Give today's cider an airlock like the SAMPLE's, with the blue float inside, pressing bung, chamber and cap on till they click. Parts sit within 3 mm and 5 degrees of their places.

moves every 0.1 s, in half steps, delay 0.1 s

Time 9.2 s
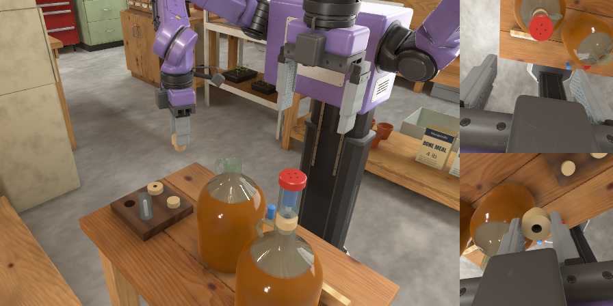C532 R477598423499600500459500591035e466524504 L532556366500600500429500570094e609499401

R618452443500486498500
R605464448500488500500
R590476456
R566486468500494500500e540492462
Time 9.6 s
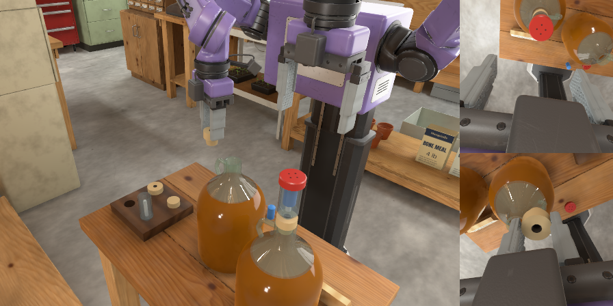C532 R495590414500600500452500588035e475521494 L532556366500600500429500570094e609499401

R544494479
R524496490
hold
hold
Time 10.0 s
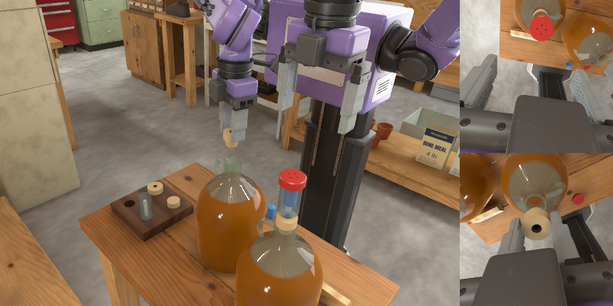C532 R504588410500600500450499587035e480520489 L533556366500600500429500570094e609499401

R500500500
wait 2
R500512500
R500526500
R500540502
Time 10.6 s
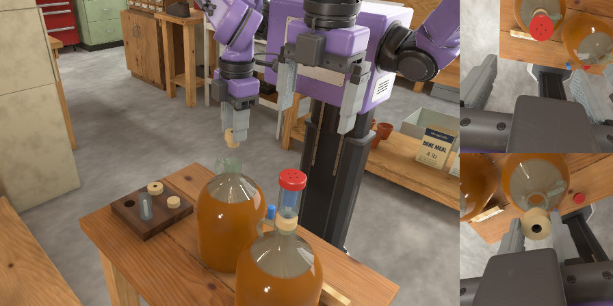C532 R505589410500600500450500587035e480520489 L533556366500600500429500570094e609499401

R500544502
R502538501
R500530500
R500524500
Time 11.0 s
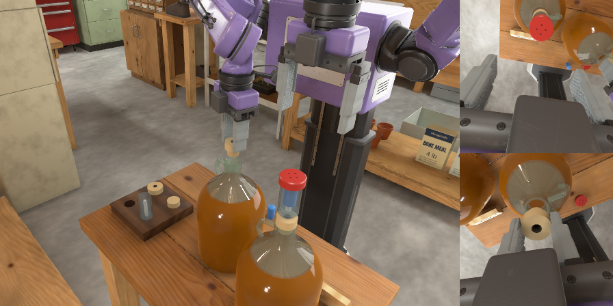C532 R505595410500600500450500587035e479523488 L532556366500600500429500570094e609499401

R500524500
R500524500
R500524500
R500518500
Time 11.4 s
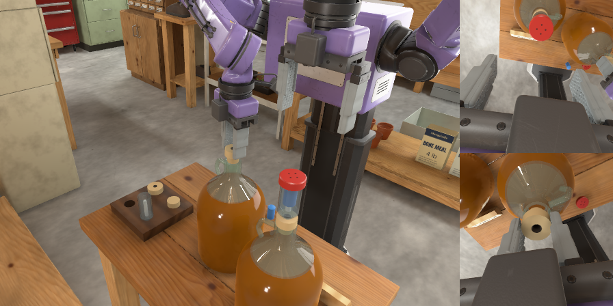C532 R505599410500600500450500587035e479525487 L533556366500600500429500570094e609499401

hold
hold
hold
hold
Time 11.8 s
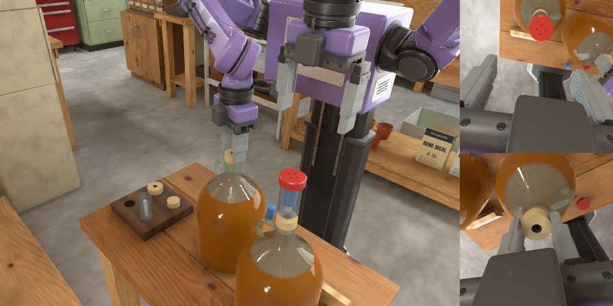C532 R505601410500600500450500587035e478526487 L532556366500600500429500570094e609499401

R500506500
R500514500
R500522500
R500522500
R500526500
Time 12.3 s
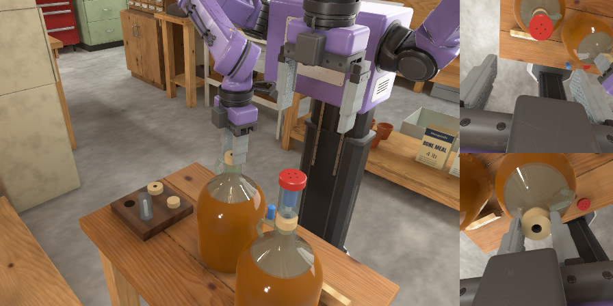C532 R505602410500600500450500587035e478526486 L533556366500600500429500570094e609499401

R500528500
R500530500
hold
hold
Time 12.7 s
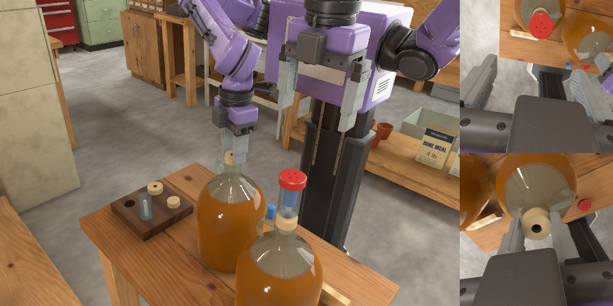C532 R505603410499600499450500587035e478526486 L533556366500600500429500570094e609499401

hold
R500516498
R500506498
R500500498
R500496498
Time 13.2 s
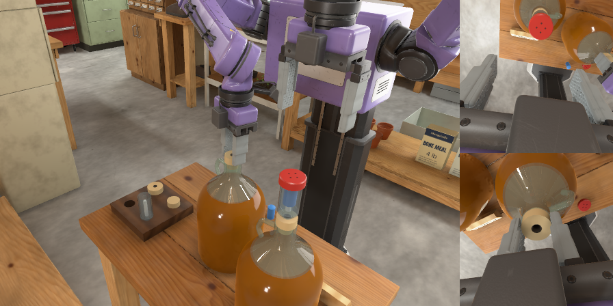C532 R505603410500600500450500587035e478527486 L533556366500600500429500570094e609499401

hold
hold
hold
R501498498500498500522
R501500498
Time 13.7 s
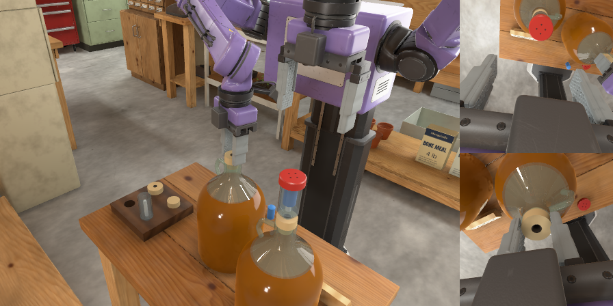C532 R505603410500600500450500587035e478527487 L532556366500600500429500570094e609499401

hold
hold
hold
hold
hold
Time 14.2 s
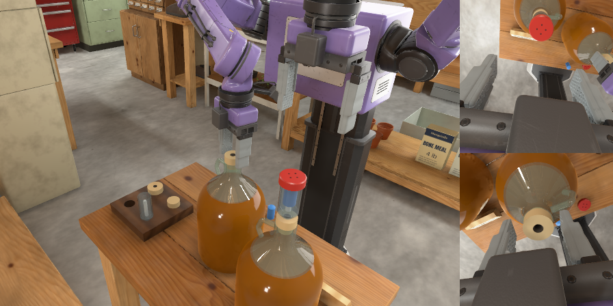C532 R505603410500600500449500586057e478527486 L532556366500600500429500570094e609499401

hold
R500482500
R497464503
R481448507
R461446515500498500500
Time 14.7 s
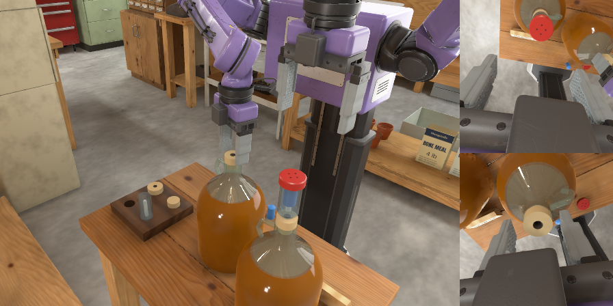C532 R505600410500600500449500586057e478526487 L532556366500600500429500570094e609499401

R430462525500494500500
R403486533500490500500
R386516539500488500500
R378540541500488500500
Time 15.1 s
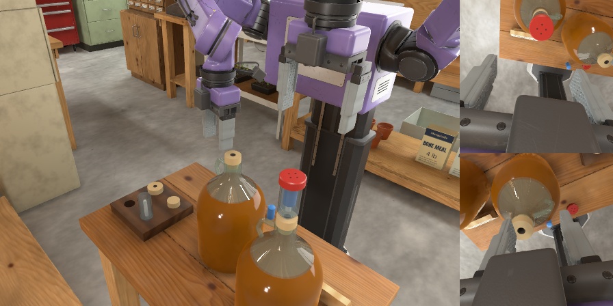C532 R494594414500600500446500584057e475523492 L533556366500600500429500570094e609499401

R380560541500486500500
R386574539502484500500
R392584538500484502500
R398592537500484502500
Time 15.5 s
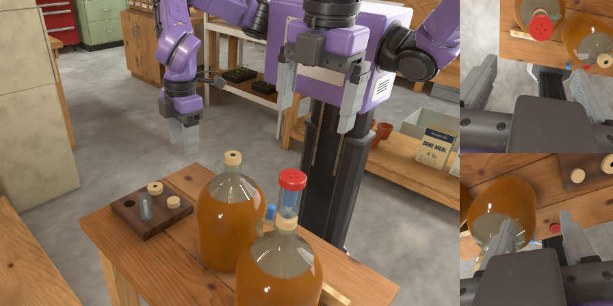C532 R475603420501600500440500580057e467527500 L532556366500600500429500570094e609499401

R401598534500484502500
R407604532500486500500
R416606528500486500500
R424606526500488500500
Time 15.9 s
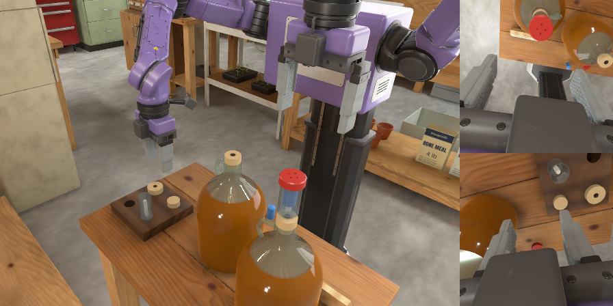C532 R459619425500600500433500575057e462535504 L532556366500600500429500570094e609499401

R439596521
R453582517500494502500
R470560511
R483542506
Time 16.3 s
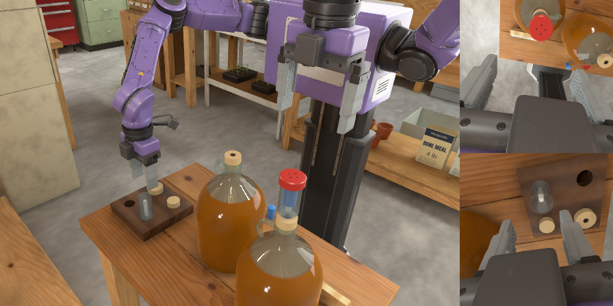C532 R449634428500600500430500571057e459544504 L532556366500600500429500570094e609499401

R493522504498498500500
hold
hold
R502500500500500500500
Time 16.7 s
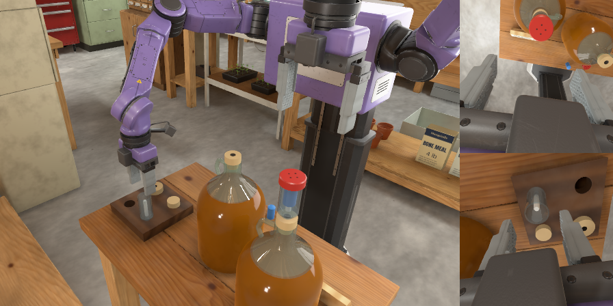C532 R448638429500600500429500570057e459547504 L532556366500600500429500570094e609499401

R502500500
hold
R500508500
R500522502
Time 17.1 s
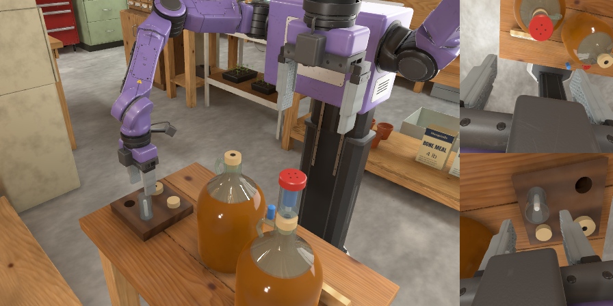C532 R448638429500600500429500570057e459547504 L532556366500600500429500570094e609499401

R500542502
R500558502
R500566500
R502568500
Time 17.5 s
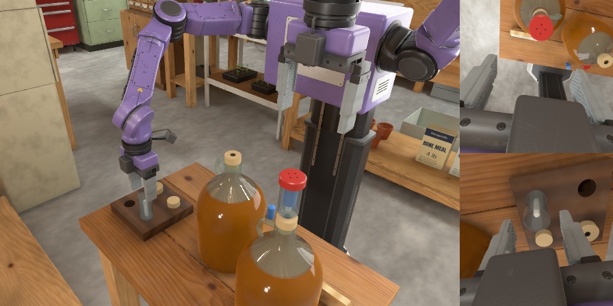C532 R448645429500600500429500570057e459550503 L532556366500600500429500570094e609499401

R502556500
R500540500
R500524500500500500493
R500514500
